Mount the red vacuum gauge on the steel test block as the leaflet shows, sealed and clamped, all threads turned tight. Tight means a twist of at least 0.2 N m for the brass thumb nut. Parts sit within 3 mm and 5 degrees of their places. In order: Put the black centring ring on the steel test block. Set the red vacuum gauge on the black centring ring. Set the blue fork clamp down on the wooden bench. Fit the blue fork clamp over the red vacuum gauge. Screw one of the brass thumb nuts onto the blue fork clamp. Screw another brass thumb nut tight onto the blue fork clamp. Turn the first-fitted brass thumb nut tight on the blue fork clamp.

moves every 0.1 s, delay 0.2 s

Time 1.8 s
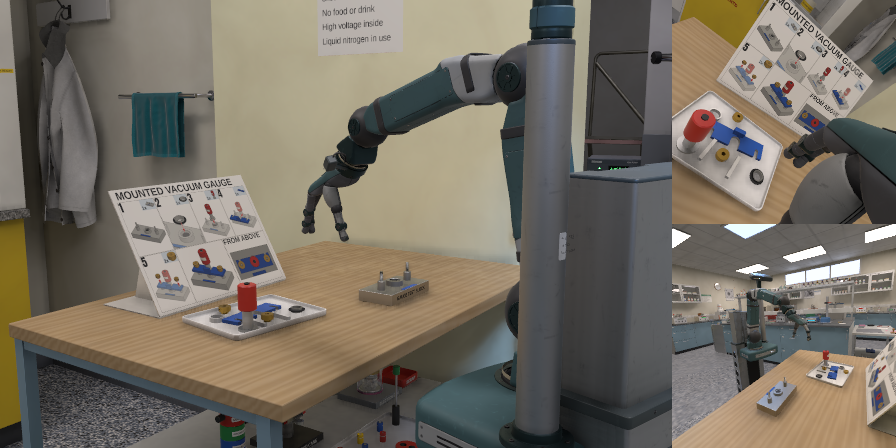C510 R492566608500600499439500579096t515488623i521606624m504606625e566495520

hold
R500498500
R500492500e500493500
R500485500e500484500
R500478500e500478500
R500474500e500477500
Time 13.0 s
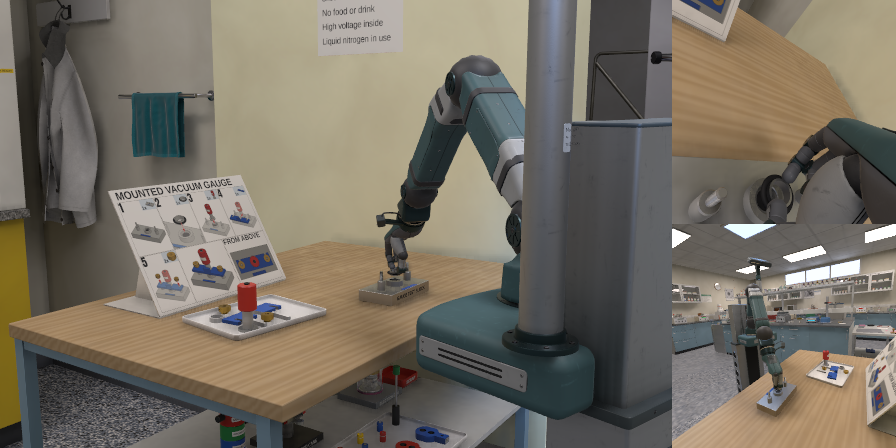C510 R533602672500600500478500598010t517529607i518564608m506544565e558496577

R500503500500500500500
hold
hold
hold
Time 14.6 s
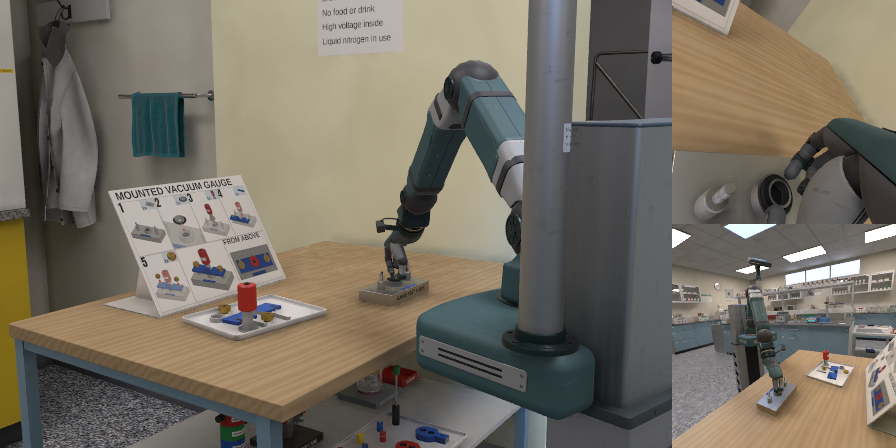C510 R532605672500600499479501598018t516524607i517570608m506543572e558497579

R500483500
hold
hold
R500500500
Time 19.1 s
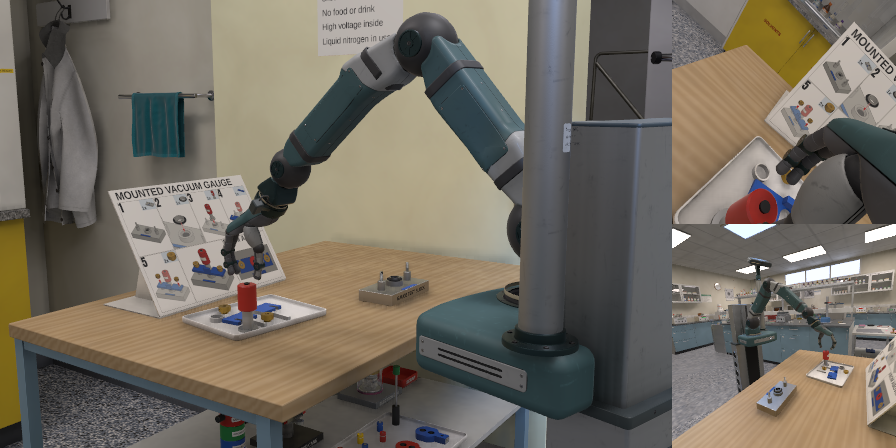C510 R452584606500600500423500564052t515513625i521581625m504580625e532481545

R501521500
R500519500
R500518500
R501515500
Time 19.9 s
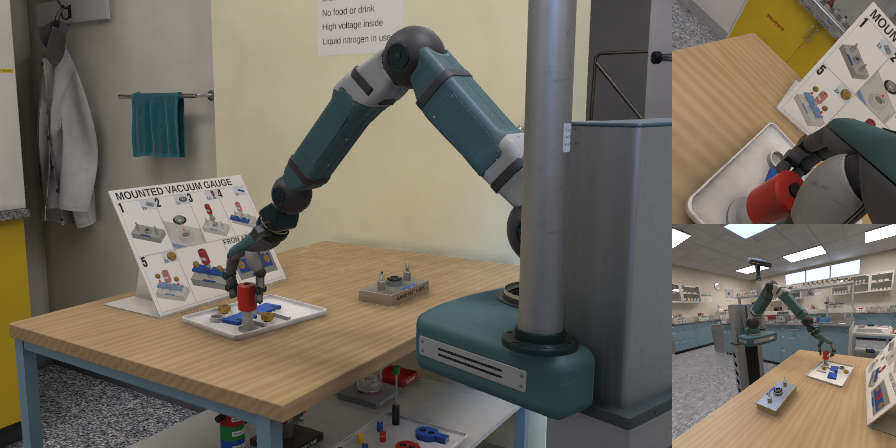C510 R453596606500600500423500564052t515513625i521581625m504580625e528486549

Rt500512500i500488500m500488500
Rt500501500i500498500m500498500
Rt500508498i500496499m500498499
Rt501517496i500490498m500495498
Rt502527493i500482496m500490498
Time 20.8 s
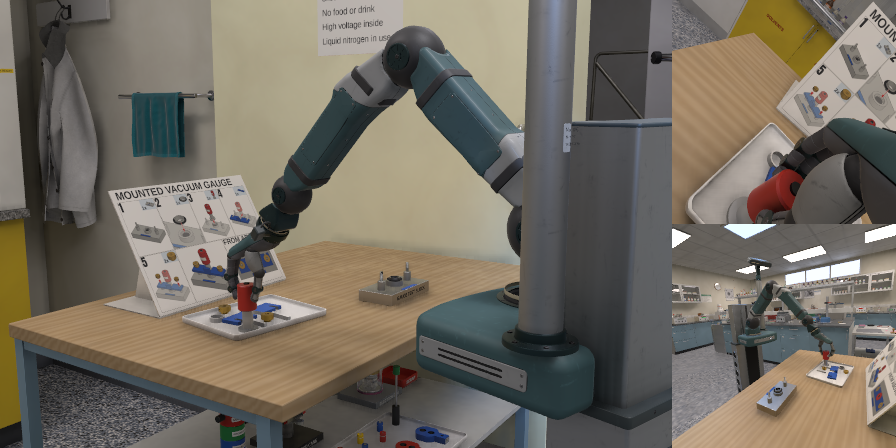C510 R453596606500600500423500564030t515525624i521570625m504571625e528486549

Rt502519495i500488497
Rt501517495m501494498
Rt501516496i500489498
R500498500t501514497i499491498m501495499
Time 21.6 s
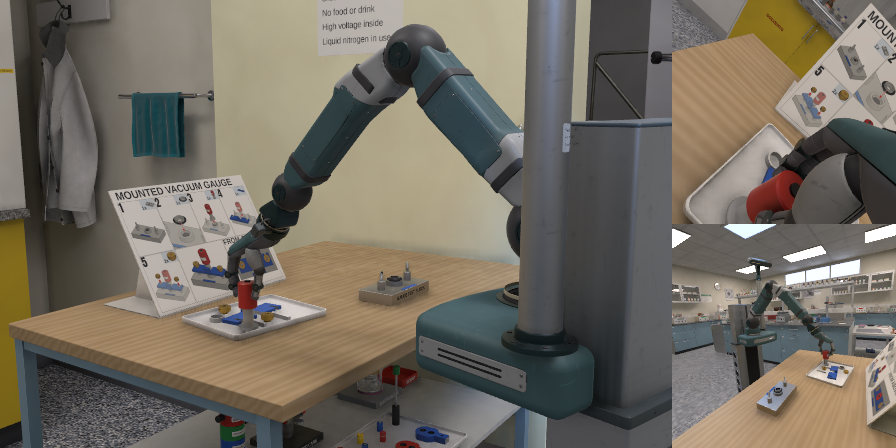C510 R453594607500600500423500564031t515525624i521570625m504571625e529485548

R528475524500507500500i500493498
R534472529500508500500
R537470531500509500500
R537471531500509500500
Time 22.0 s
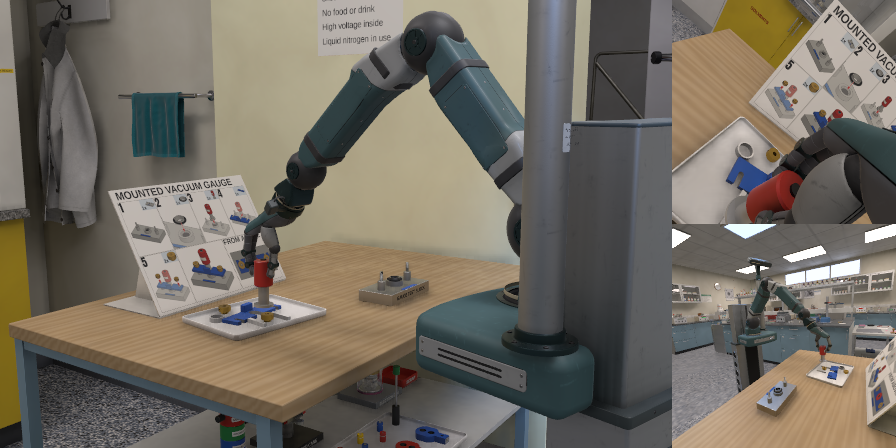C510 R462584614500600500428500570031t515525624i521570625m504571625e535480547

R537471532500509500500t501514496i499491498m500495498
R538472533500509500500
R539475534500509500500
R541480534500509500500t501515497i500490498
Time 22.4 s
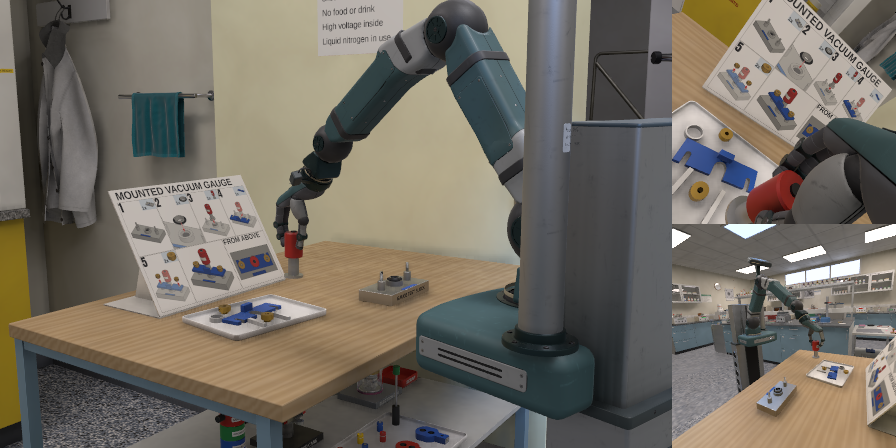C510 R477572627500600500438500579031t515525624i521570625m504571625e544476547

R542487535500510500500t501516496m501494499
R543494536500510500500i500489498
R543502536500510499500
R543509536500510499500t501515496i499490498
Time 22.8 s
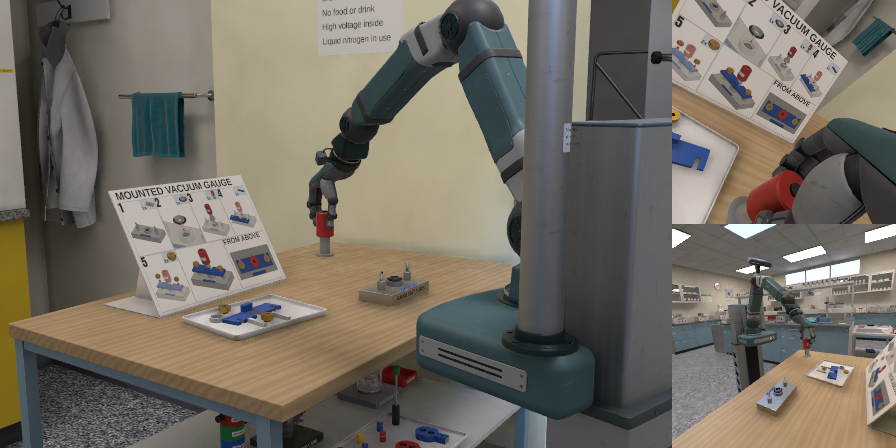C510 R493565640500600500450500587031t515525624i521570625m504571625e551474548

R543514536500509500500
R543516535501509500500t501513497i499491498m500495498
R542517534501509500500i500492498
R541517534500509500500t501512497
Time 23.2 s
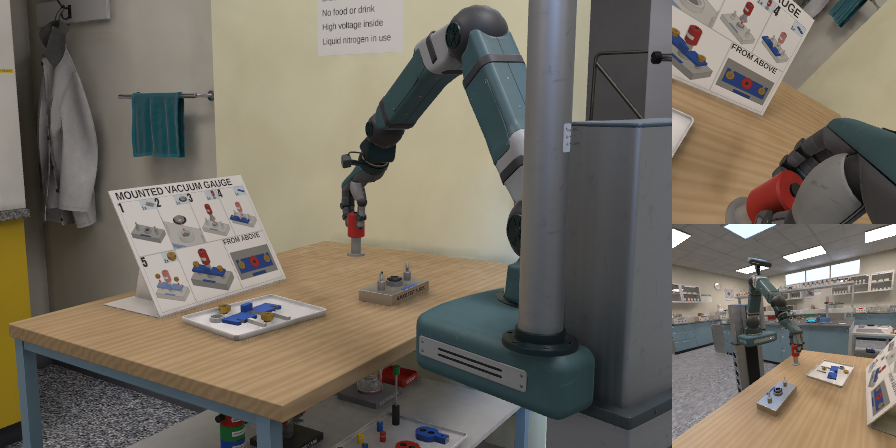C510 R510569655500600499462501593031t515525624i521570625m505571625e554477555

R539516532500508500500
R534515527501506500500
R524515519501504500500
R514514510t502514497
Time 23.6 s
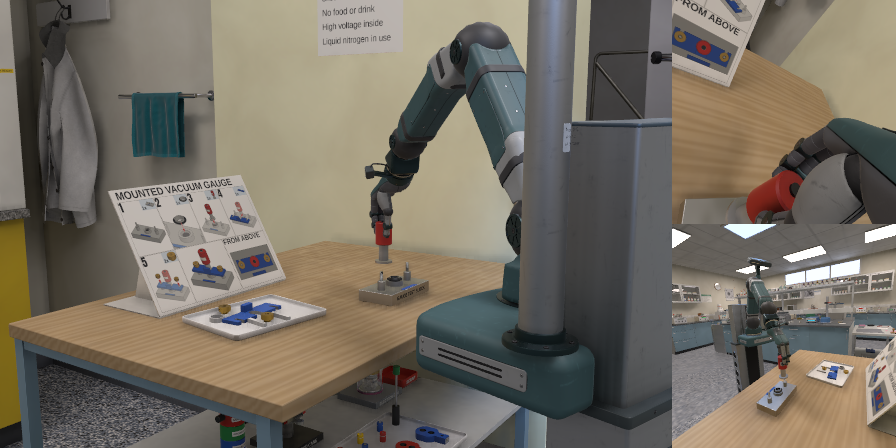C510 R526576668500600499474501597031t515524624i521570625m504571625e558483564

R507510504500501500500
hold
hold
R500499500
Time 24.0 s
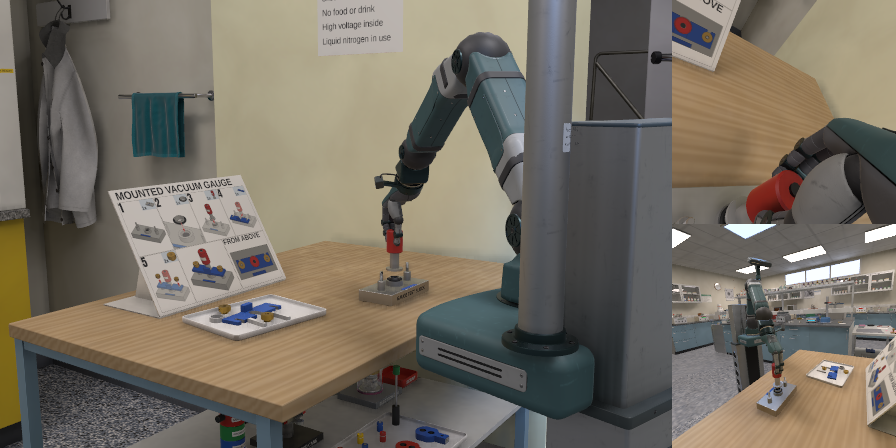C510 R531581672500600500477500597031t516524624i521570625m504571625e559486569

R500500500
R500506500502499499500
R500512500503498499500
R499513500
R499509500
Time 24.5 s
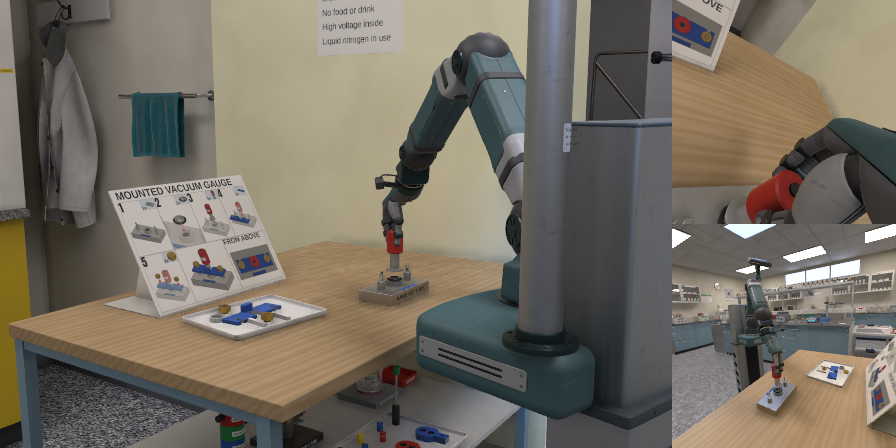C510 R532582672500600501476499597031t516525624i521570625m504571625e559487569

R500504500
hold
hold
hold
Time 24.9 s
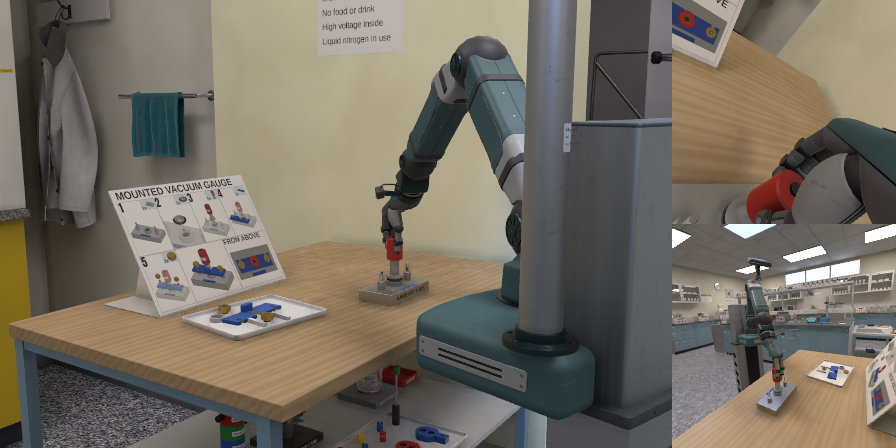C510 R531586672501600503475498597031t516525624i521570625m504571625e559488571

Rt500507498i500496499m500498499
Rt500499500i500499500m500499500
Rt500498500i500502500m500502500
Rt500496500i500504500m500504500
Rt500491500i500509500m500509500
R500501500t500491500i500508500m500509500
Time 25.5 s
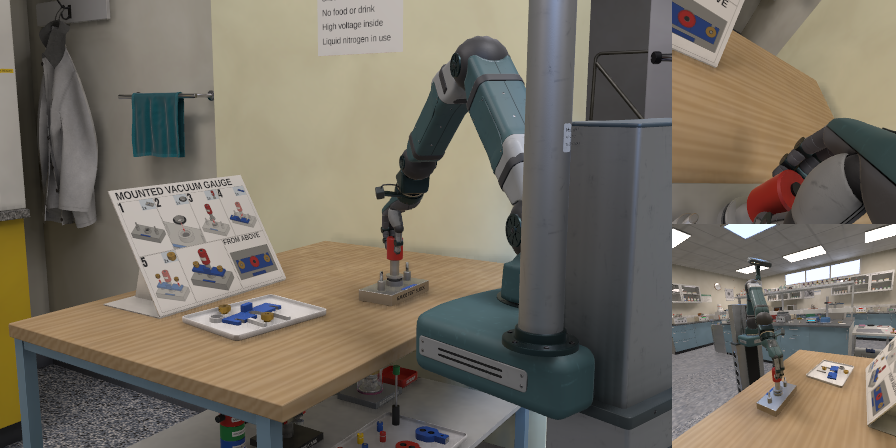C510 R531586672501600503475498597035t516523624i521572625m504573625e559488571

Rm500505500
Rm500501500
Rm500499500
Rt499500500
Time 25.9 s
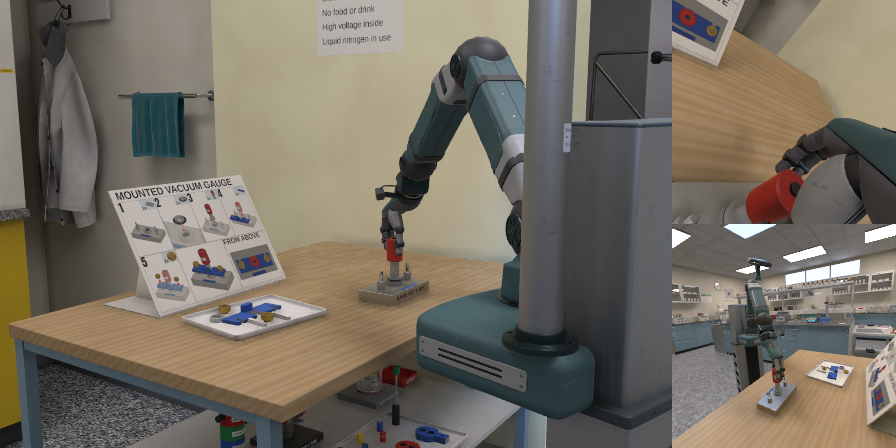C510 R531586672501600502475498597052t516514624i521580625m504581625e559488571

R500492500
R500479500
R500471500
R500470500
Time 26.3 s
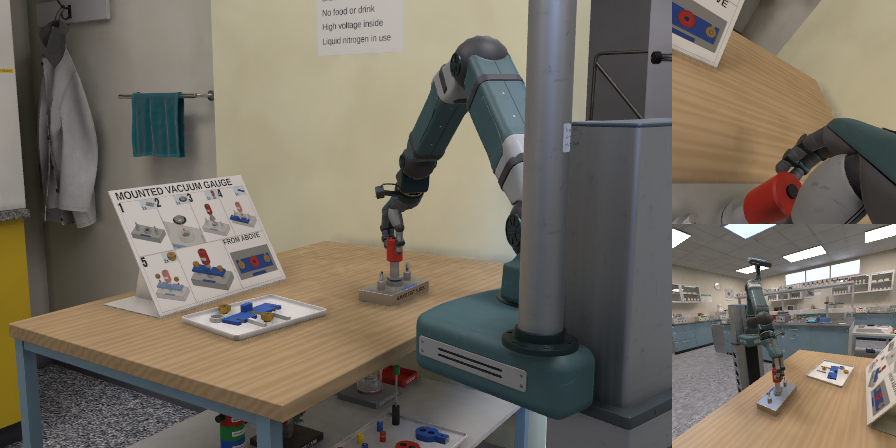C510 R531584672501600502475498597052t515514624i521581625m504580625e559488570

R500479500
R500489500
hold
hold
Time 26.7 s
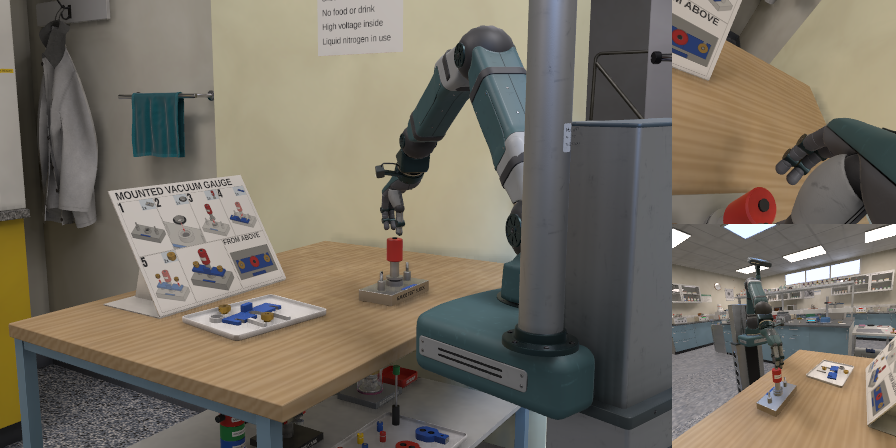C510 R531574672501600503475498597052t515514624i521581625m504580625e560484567

hold
Rt500499501i499501501m500499500
Rt500494501i498507501m500490497
Rt500485501i496516501m501471479
Rt500480499i495520498m502466460
Rt500481498i496517497m501477457
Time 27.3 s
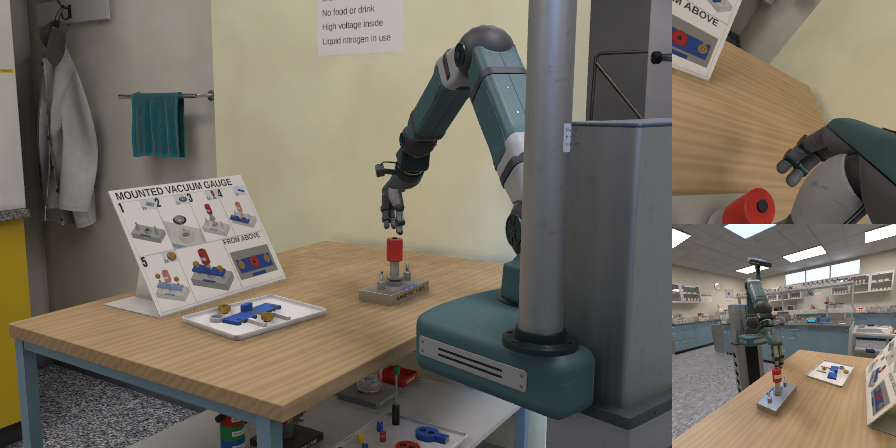C510 R531574672501600502475498597055t515510625i520585626m504574623e560484566

Rm501491475
hold
Rm500500495
hold
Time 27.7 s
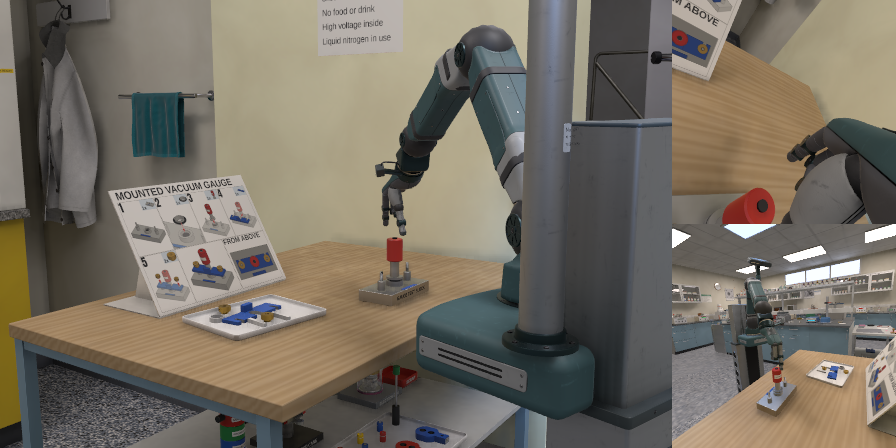C510 R531574672501600502475498597071t515489623i515606624m506543579e560484566

R493500496500498499500t501516501i500488502
R479500490500494499500t501511501
R465501483500491498500t500513500i500485501
R455503479501489498500t500511500i500489500
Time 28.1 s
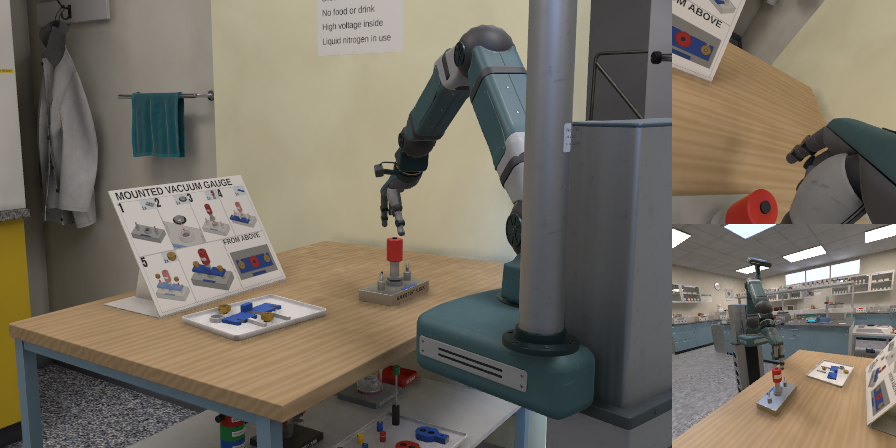C510 R530574671502600502473498596060t515497625i515599625m506544575e560484566

R450507476501487498500t500513500i500489500
R448510476501487498500t500514500i500489500
R448513476500487498500t500512500i500489500
R449516476501487498500t500510500i500489500
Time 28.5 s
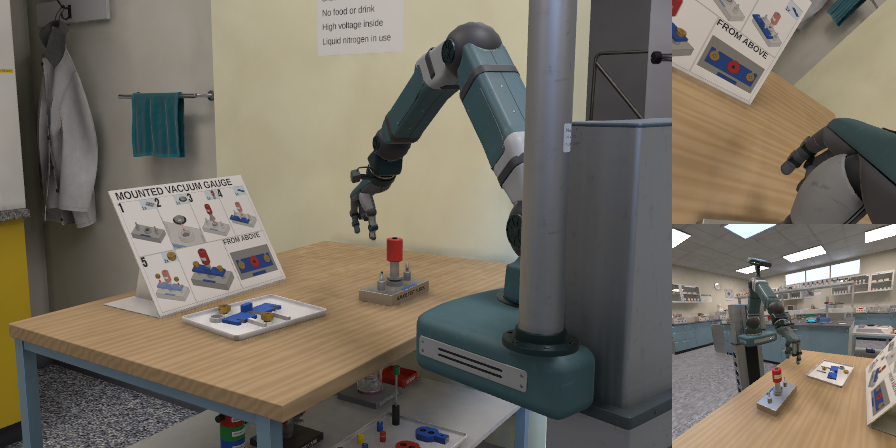C510 R511576663504600504457498590038t515511624i515584626m506544575e554483563

R450517476501487498500t500508500
R451519476501487498500t500502500i500494500
R450520476501488498500t500503500i500496500
R450521476501488498500i500496499
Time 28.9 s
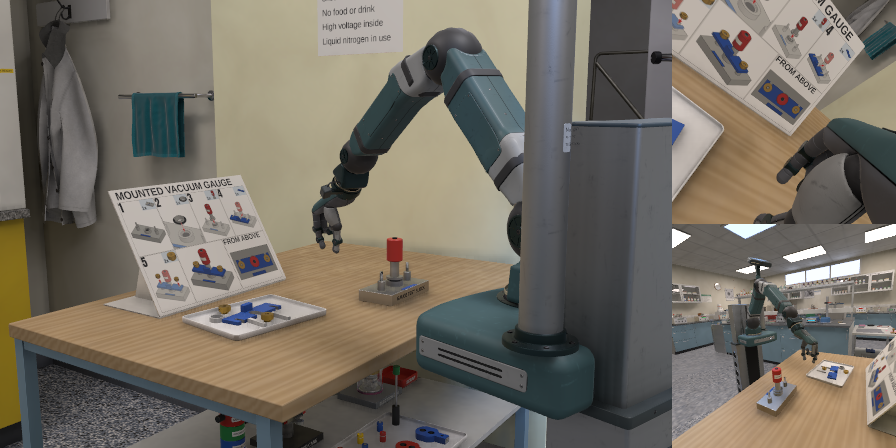C510 R491582654507600506441499581020t515523625i516572626m506544574e546485563

R451520476501488498500t500508498i500491498m500500498
R451520476501488498500t500502499i500497499m501500500
R451520476502488499500t500505499i500494499m500500498
R451520476502488499500t500497501i500504501m500500501
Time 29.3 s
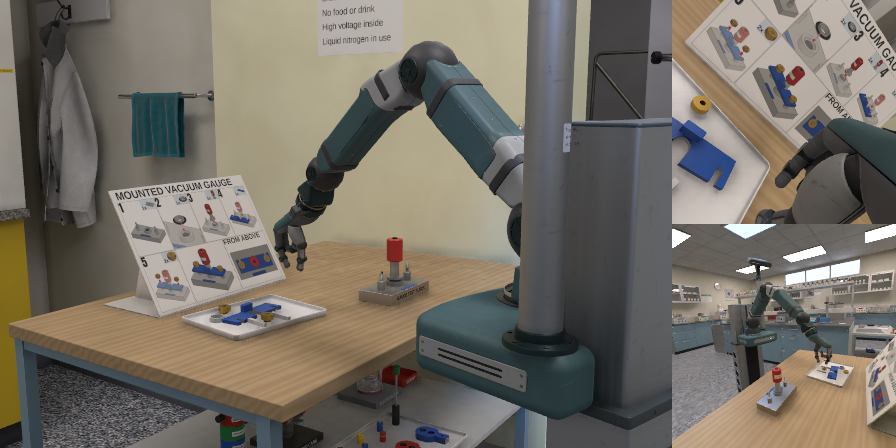C510 R471591644509599509428500569012t515527624i516565624m506544573e536490563

R457518478502490499500
R466514483501492499500
R477508489501495500500i499502500
R489504494
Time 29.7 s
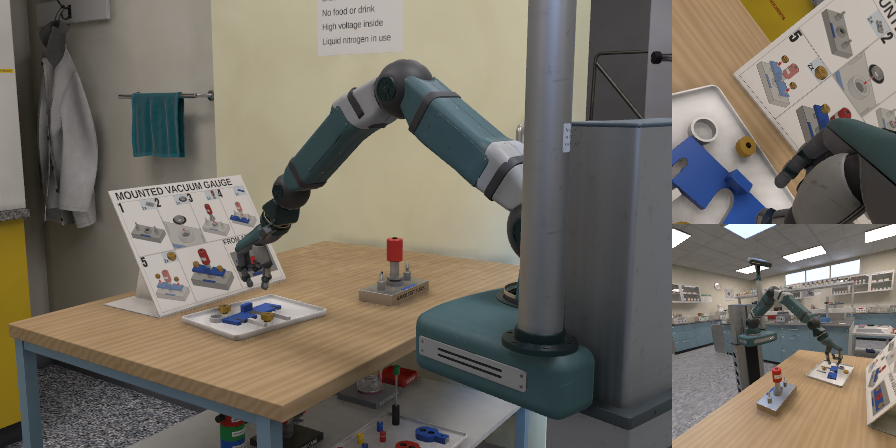C510 R453599636509599513418500557015t515526624i516567625m506544574e526498562

hold
R500500499500500500500
hold
hold
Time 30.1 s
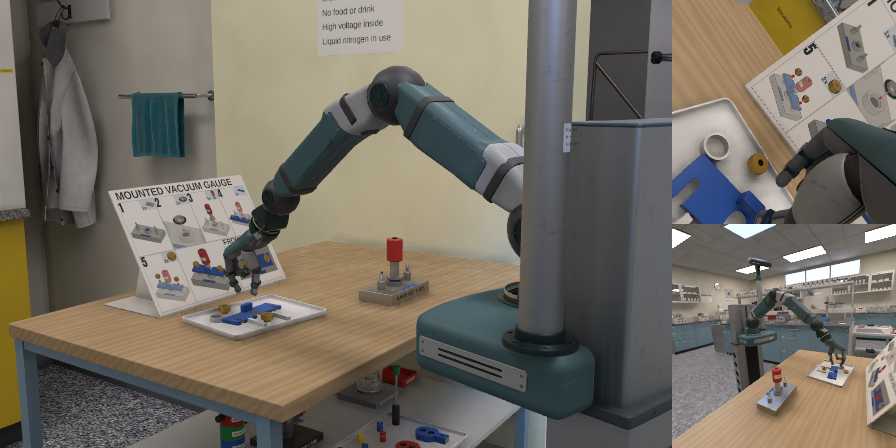C510 R449600634509599513416500554016t515525624i515568625m506544574e523500562

R501510500
R501519501
R500522501
R500518501
R500511500
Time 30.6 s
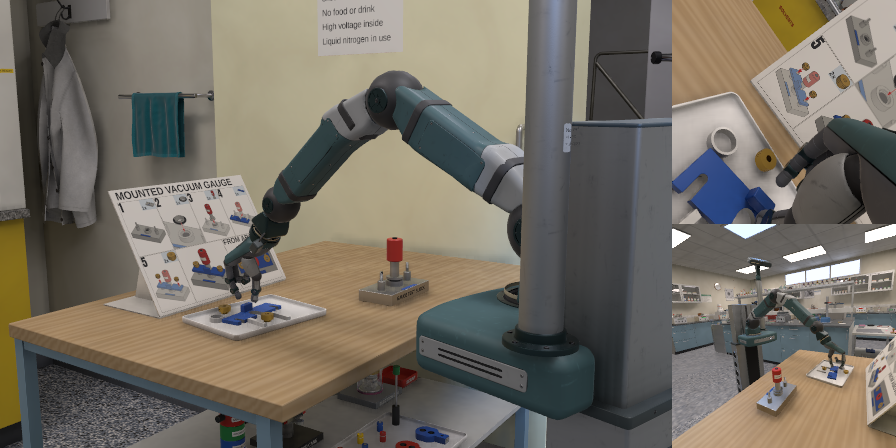C510 R449605634509599513416500554016t515525624i515568625m506544574e522502563

hold
hold
Rt500505500i500496500
hold
Rt500505500i500496500
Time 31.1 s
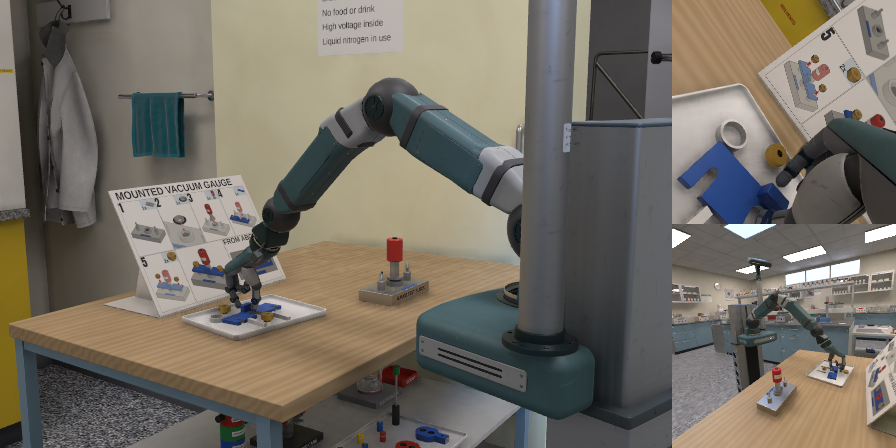C510 R449609634509599513416500554016t515525624i515568625m506544574e521505564

Rt500504500i500496500
Rt500504500i500496500
Rt499504500i500496500
Rt500504500i501496500
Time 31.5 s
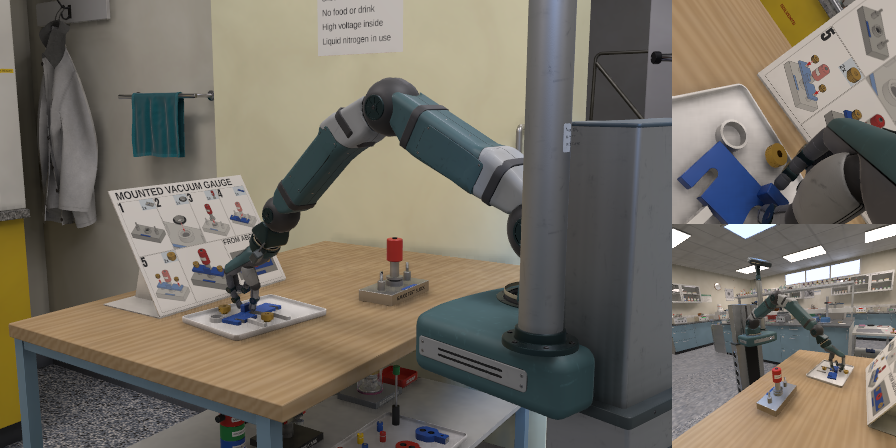C510 R449609634509599513416500554008t515531624i515564625m506544574e521505564

Rt500504500i501496500
Rt500499500i500495500
Rt500505499i500496499
Rt501517494i502485494m500500498
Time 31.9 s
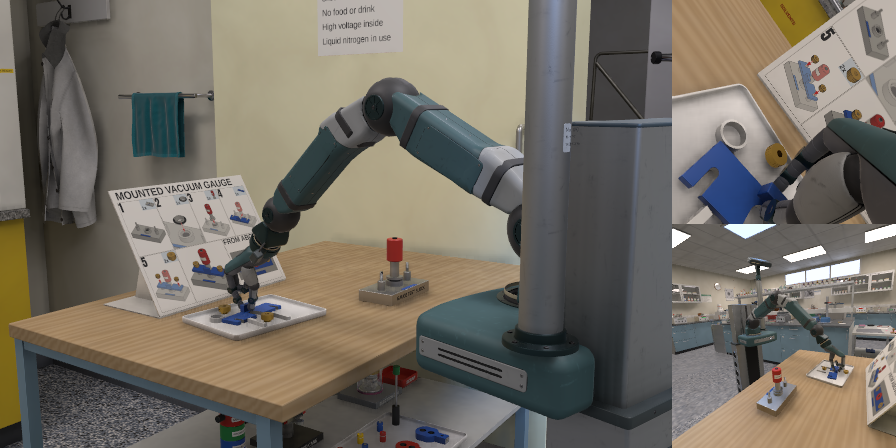C510 R449609634509599513416500554002t515535625i516560625m506544574e521505564

Rt503528488i505476488m500500497
Rt504531486i506473486m500500497
Ri506473486m500500497
Rm500500497
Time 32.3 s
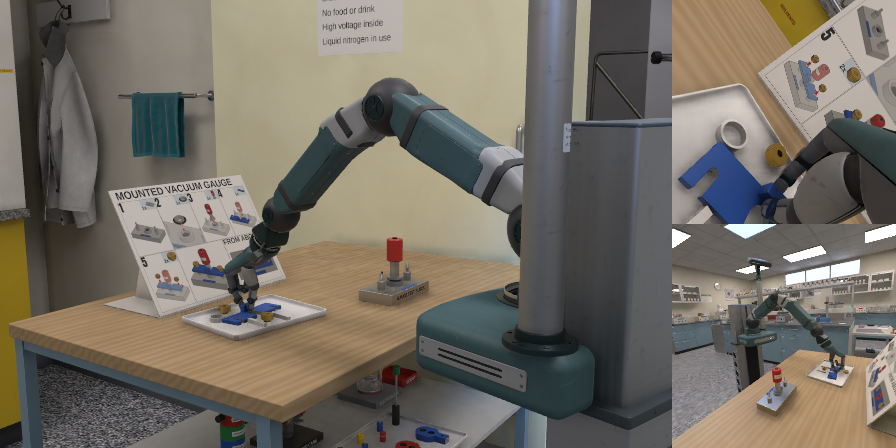C510 R449609634509599513416500554000t515536624i516557625m506544572e521505564

Rm500500497
Rm500500497
R501498500
R501490500m500500497
R501481499499501500500
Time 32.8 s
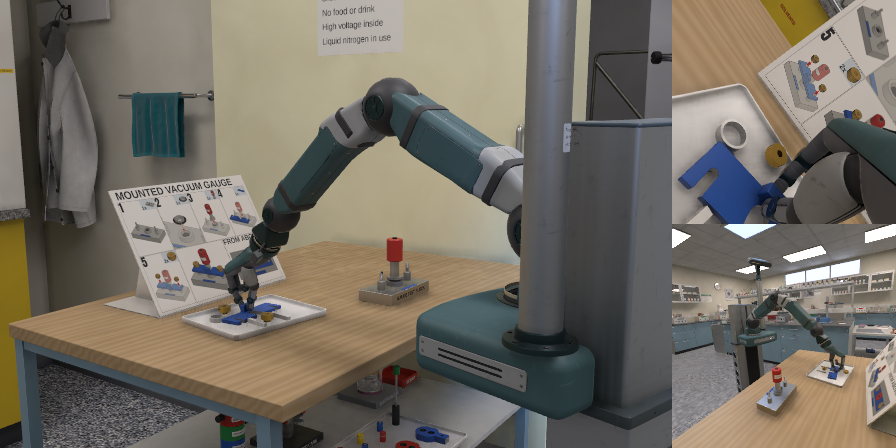C510 R449609634509599513416500554000t515537624i516557625m506544568e521505564

R502480496496504501500m500500497
R504483493493507501500
R505488490490511501500
R507488488488514501500t504530486m500501498
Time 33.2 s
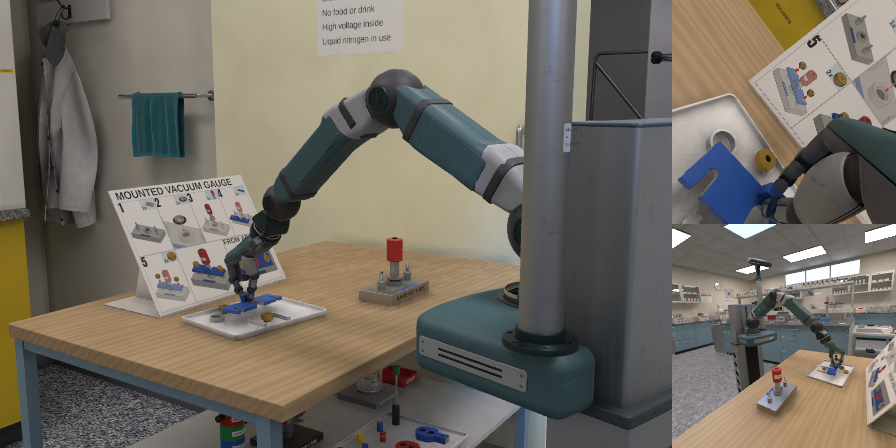C510 R450603633509599510418501558000t515537624i516557625m506544565e522502563

R508489487488515501500
R508489487488515501500
R507490487488516501500
R507490487488516500500
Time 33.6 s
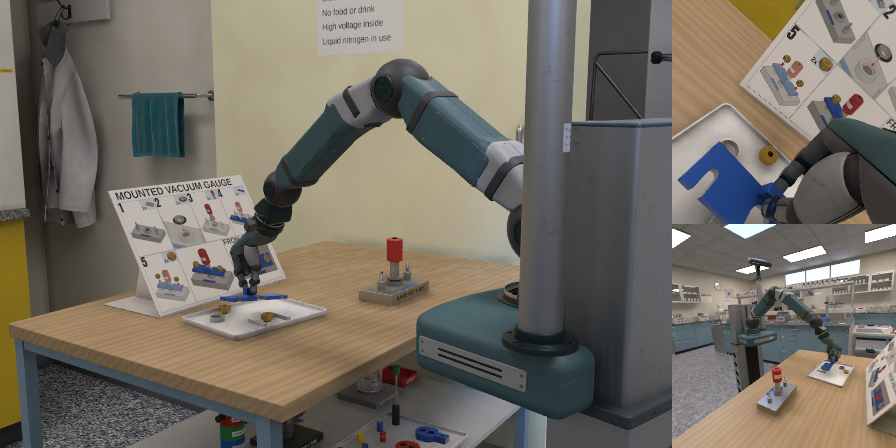C510 R452598627507599492431510571000t515537624i516557625m507545563e524497561

R508490486489516500500
R508490486489516500500
R508491486489516499500
R508493487490516499500
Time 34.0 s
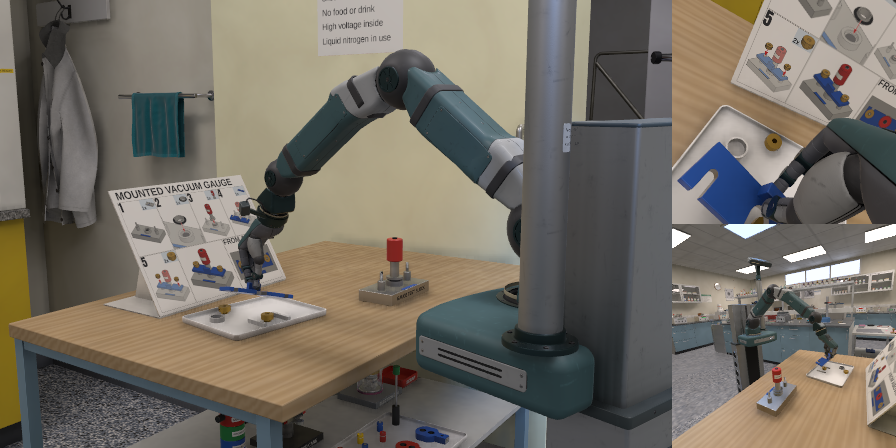C510 R455594621501597475448522583000t515537624i516557625m507545563e526494558

R508495486490517499500
R508497486490517498500
R508499486490517498500
R508501486491517498500
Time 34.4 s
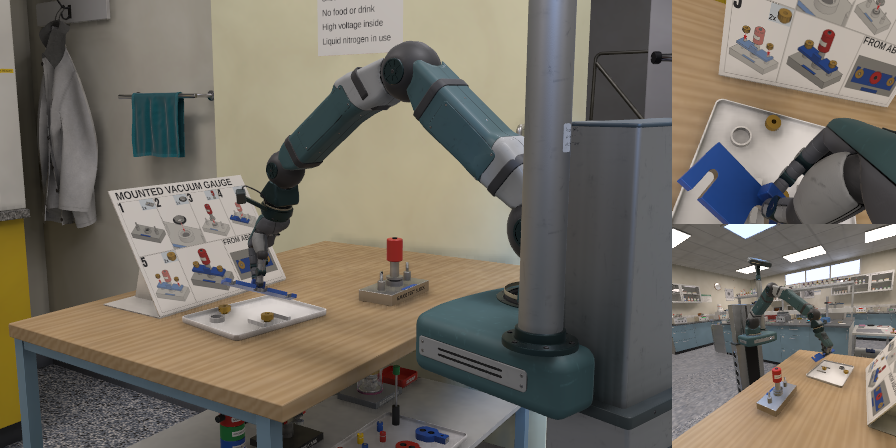C510 R458591615495592461470535588000t515537624i516557625m507545563e528491556

R509502485491517497500
R509503485491517497500
R508503485492517497500
R508503484492518496500
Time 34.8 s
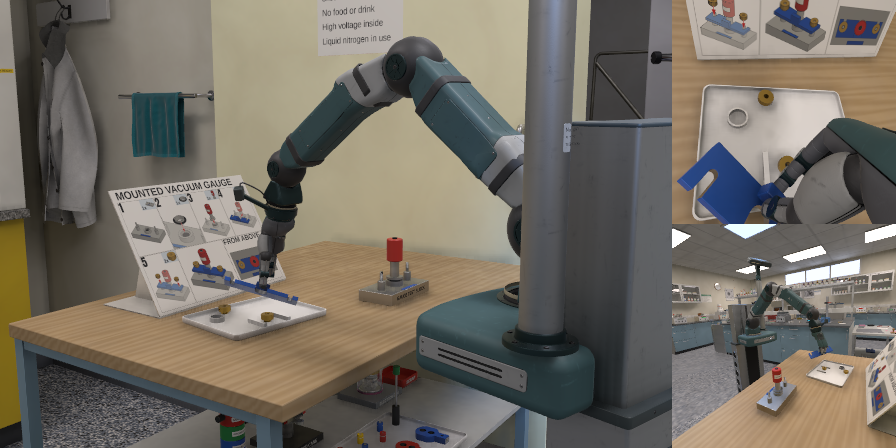C510 R461592608487587452493548588000t515537624i516557625m507545563e529489555

R509503484492518496500
R509504484493517495500
R508504484493517495500
R509504484494518494500
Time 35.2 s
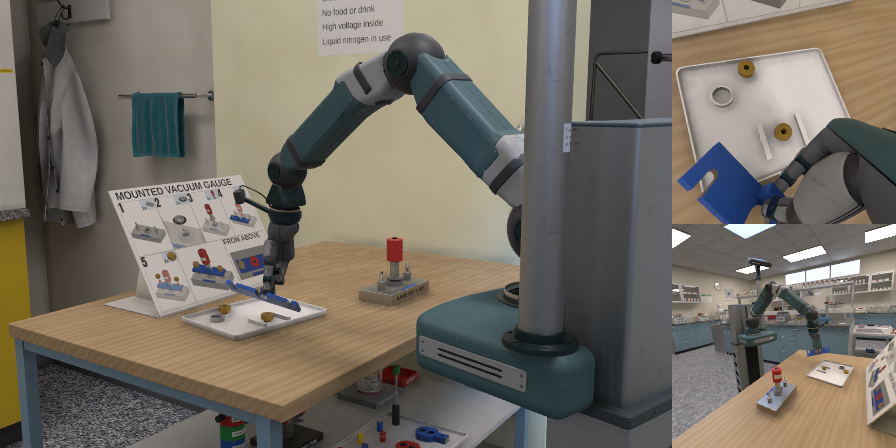C510 R464593601478582447518556581000t515537624i516557625m507545563e529488553

R509503484494518494500
R508503483495517494500
R508503483495517493500
R509503483495517492500
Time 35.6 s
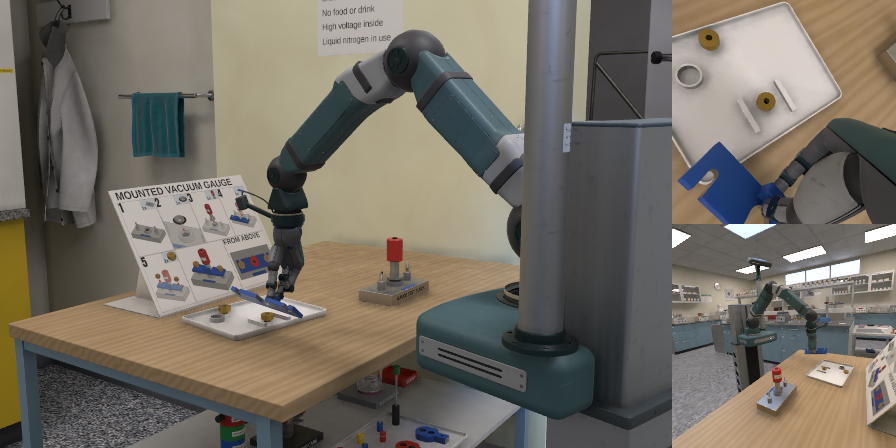C510 R467595595471580447542561568000t515537624i516557625m507545563e529487552

R509503483496517492500
R509503482497517492500
R508503482497517491500
R508503482497517490500
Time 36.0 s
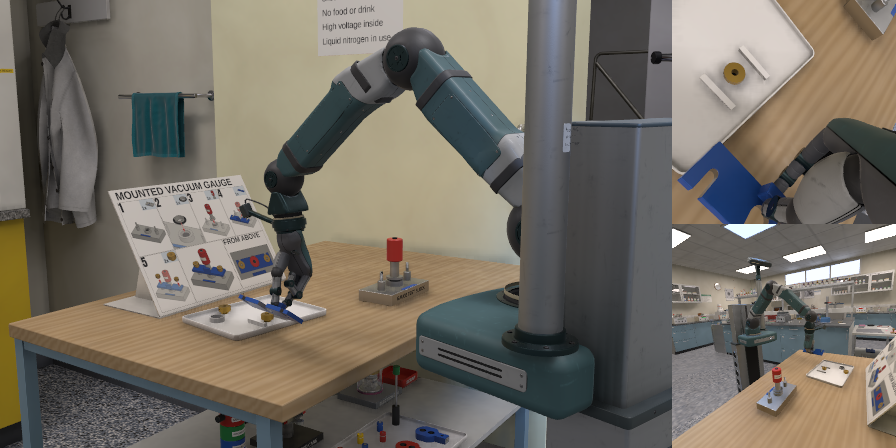C510 R471596587466580450563559551000t515537624i516557625m507545563e528486550

R508504482498517490500
R508503482499516490500
R509503482500516489500
R509503482500516489500
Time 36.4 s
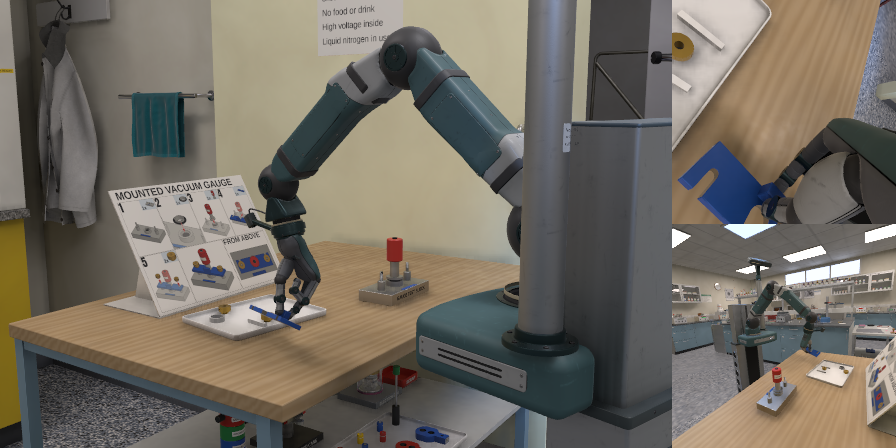C510 R474598580466583456581550531000t515537624i516557625m507545563e527486548

R508503482501516489500
R508503482501515488500
R508503481502515487500
R508503481503514487500
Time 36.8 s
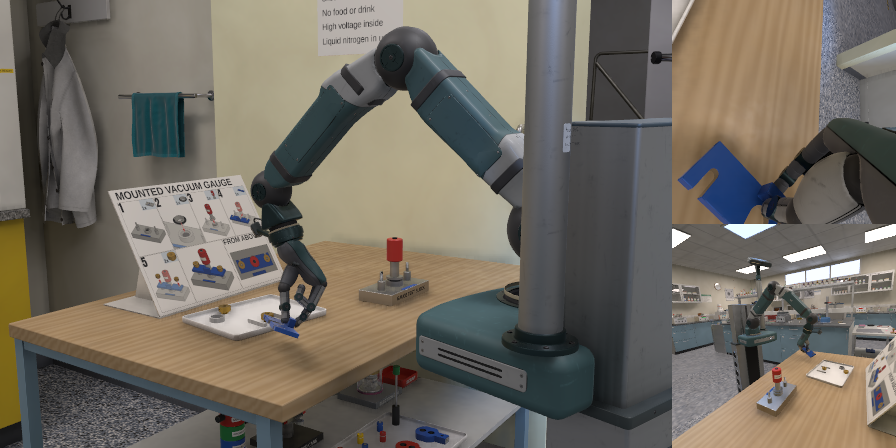C510 R477599572470588464593536511000t515537624i516557625m507545563e525486545

R507502481504514487500
R507502482504513487500
R507503482505513487500
R508504482506512487500
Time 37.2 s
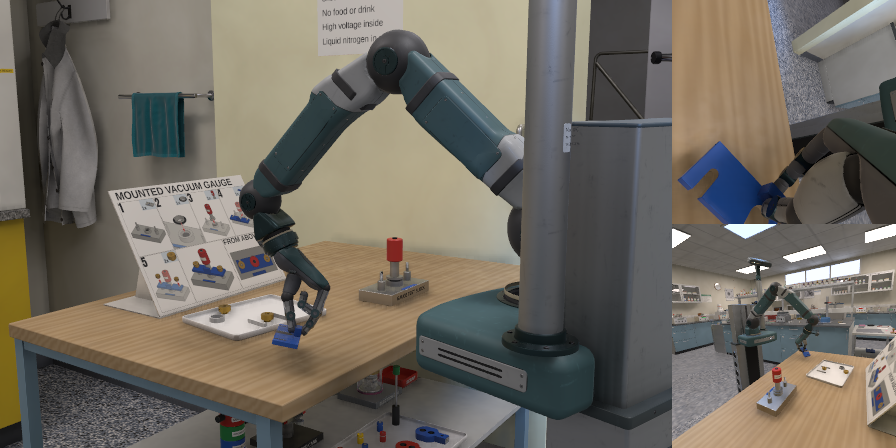C510 R480601565481595474598518492000t515537624i516557625m507545563e521488543

R506503485505510489500
R504501489504507492500
R503500495502504496500
R502500498
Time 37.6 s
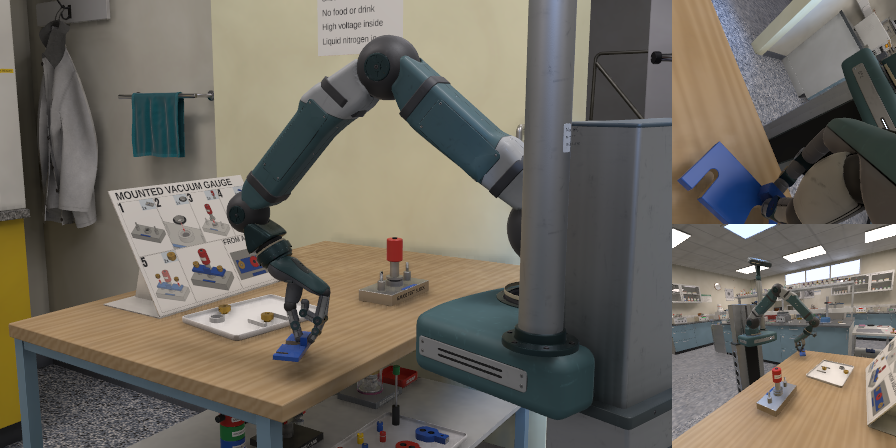C510 R483602558494598483597502478000t515537624i516557625m507545563e517490540

hold
hold
R499509501500500499500
R499518502500501499500
R499520502
